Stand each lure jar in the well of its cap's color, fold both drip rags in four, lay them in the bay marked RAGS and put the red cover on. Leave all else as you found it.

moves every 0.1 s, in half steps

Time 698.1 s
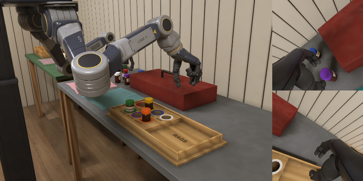C519 R542570471500600500593500537042t515518624i524575625m506576625r490540566l479539560e469542403 L480596638499600500416499445046t515483624i524423625m507423625r490460566l479461560e401576583

hold
hold
hold
L498518500
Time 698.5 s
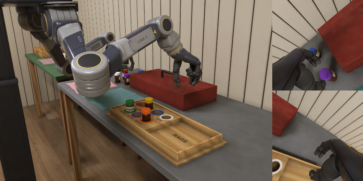C519 R542570471500600500593500537042t515518624i524575625m506576625r490540566l479539560e469542403 L480596638499600500416499445046t515483624i524422625m507423625r490460566l479461560e401576583

L498536500
L496540499
L496534499
L498520500
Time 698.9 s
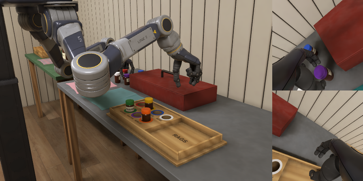C519 R542570471500600500593500537042t515518624i524575625m506576625r490540566l479539560e469542403 L480604638499600500416499445046t515483624i524423625m507423625r490460566l479461560e400578581

hold
hold
Lt500496500i500504500m500504500
Lt500488500i500512500m500512500
Li500512500m500512500
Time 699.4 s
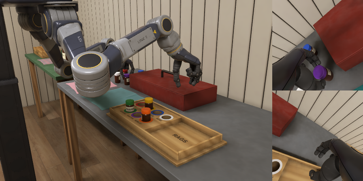C519 R542570471500600500593500537042t515518624i524575625m506576625r490540566l479539560e469542403 L480605638499600500416499445038t515479624i524427625m507427625r490460566l479461560e399578581

Lt501497500i500501500m500501500
L498500502t502488497i499502499m499502498r500499498l500500498
Lt503476493i499508497m499507496r500500497
Lt503471490i498513496m499513495l501500497
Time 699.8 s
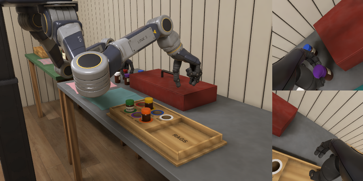C519 R542570471500600500593500537042t515518624i524575625m506576625r490540566l479539560e469542403 L480605638499600500416499445031t515475624i524428625m506430625r490460565l479460558e399578581

Lt502474491i498514496r500500497
Lt502472490i498518495m500516494r500500497l501500498
Ll500500498
Lm500515495r500500497l500500498
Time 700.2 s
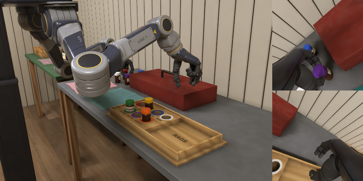C519 R542570471500600500593500537042t515518624i524575625m506576625r490540566l479539560e469542403 L480605638499600500416499445030t515474624i524429625m506431625r490460561l479460556e399578581

L498496500i498517496l500500498
L496482497
L499462496t502471490r500499497l500499498
L500434490
